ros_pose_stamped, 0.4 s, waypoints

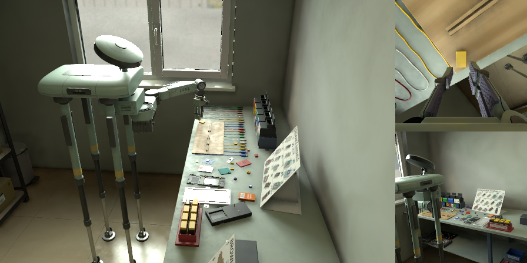R 515 562 827, 0 0 -100, -56 -83 0, 35. Base. Camera 639 -1603 1809, -6 89 -46, 100 6 0
pose: {position: {x: 0.5148, y: 0.5624, z: 0.8266}, orientation: {x: 0.956, y: -0.292, z: 0.001, w: 0.002}}
gripper: {position: 0.0350}
base: {forward: 0.0000, left: 0.0000, turn_left: 0.000}

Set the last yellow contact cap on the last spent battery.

pose: {position: {x: 0.5313, y: 0.5517, z: 0.8086}, orientation: {x: 0.956, y: -0.292, z: 0.002, w: 0.002}}
base: {forward: 0.0001, left: -0.0001, turn_left: 0.000}
